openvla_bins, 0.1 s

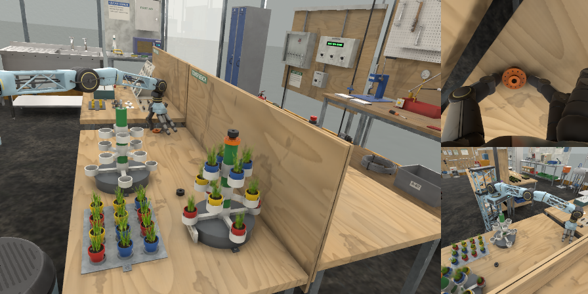R -408 -117 1855, -11 92 37, 87 27 -41, 55, tips 0 -40 176, 30 125 156, 0 38 178, -30 120 161. Camera 1408, 10 -92 -37

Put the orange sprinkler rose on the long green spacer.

128 128 128 128 128 128 82 128 128 128 128 126 129 128 128 128 128 127 130
